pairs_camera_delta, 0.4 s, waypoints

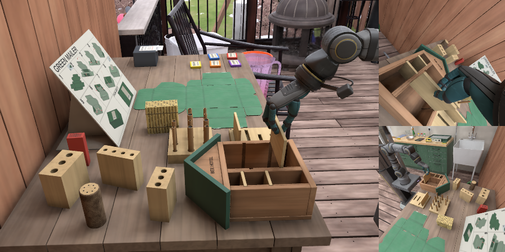R 206 5 779, 4 82 57, -100 6 -1, 2, tips 13 33 104, 18 47 105, 3 47 105. Base. Camera 1400, -3 -87 -49

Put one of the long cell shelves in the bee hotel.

position x=+0 y=+5 z=+7 rotation rx=-3.1 ry=+0.3 rz=-0.3 grip=-2 thumb thumb_x=+1 thumb_y=+12 thumb_z=-4 index index_x=+0 index_y=-8 index_z=-3 middle middle_x=+0 middle_y=-5 middle_z=-2
